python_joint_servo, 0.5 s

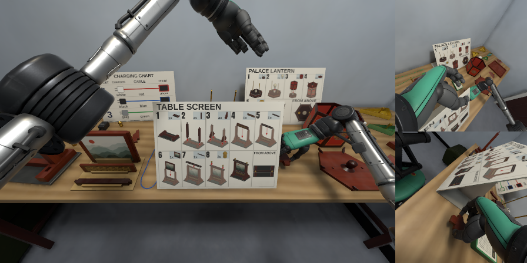R joints 43 41 -8 75 80 -102 -84, 521 -342 844, 7 3 -100, 1 100 3, 25, tips 15 18 124, 15 73 125, 6 44 67, -10 40 59, -21 40 54. L joints 105 -2 -51 45 93 -76 44, 579 -164 1210, -44 -65 -62, -89 42 19, 33, tips 15 -23 124, 24 -71 125, 6 -70 125, -10 -40 66, -22 -39 59. Torso joints 215. Base. Head 0 30. Camera 161 0 1275, 77 0 -63, 0 -100 0
right.servo_j([0.747, 0.719, -0.142, 1.313, 1.403, -1.787, -1.465])
right.gripper.move(0.025)
right.move_thumb(0.015, 0.018, 0.124)
right.move_index(0.015, 0.073, 0.125)
right.move_middle(0.006, 0.044, 0.067)
right.move_ring(-0.010, 0.040, 0.059)
right.move_little(-0.021, 0.040, 0.054)
left.servo_j([1.839, -0.033, -0.889, 0.787, 1.619, -1.327, 0.759])
left.gripper.move(0.033)
left.move_thumb(0.015, -0.023, 0.124)
left.move_index(0.024, -0.071, 0.125)
left.move_middle(0.006, -0.070, 0.125)
left.move_ring(-0.010, -0.040, 0.066)
left.move_little(-0.022, -0.039, 0.059)
torso.move(0.215)
base.move(0.000, 0.000, 0.000)
head.move(-0.001, 0.524)

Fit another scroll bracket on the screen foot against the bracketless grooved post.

right.servo_j([0.413, 0.992, 0.050, 1.740, 1.692, -1.717, -1.360])
right.gripper.move(0.011)
right.move_thumb(0.016, 0.035, 0.121)
right.move_index(0.017, 0.056, 0.122)
right.move_middle(0.006, 0.044, 0.063)
right.move_ring(-0.010, 0.041, 0.057)
right.move_little(-0.021, 0.041, 0.052)
left.servo_j([1.837, -0.032, -0.889, 0.787, 1.619, -1.326, 0.757])
left.move_thumb(0.015, -0.022, 0.124)
left.move_index(0.024, -0.072, 0.125)
left.move_little(-0.021, -0.039, 0.059)
